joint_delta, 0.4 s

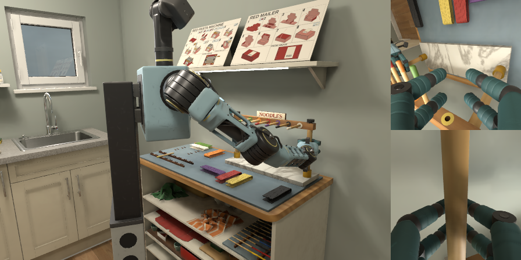R joints 49 5 -57 40 -6 23 -42, 703 48 1059, 69 73 0, -73 69 0, 5, tips 19 -10 131, 19 11 131, -19 10 131, -19 -10 131. L joints -4 49 30 119 83 -98 -54, 424 350 1146, 38 -46 -80, -23 79 -56, 23, tips 18 20 131, 19 -20 131, -19 -20 131, -19 19 131. Torso joints 841. Base. Camera -85 -911 1368, 25 95 -20, 96 -26 -2

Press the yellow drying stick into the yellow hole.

R501498501496500502500499t500500500i500500500m500500500r500500500 L250399731579384495278501t500501500i500500500m500500500r500500500 B500500500
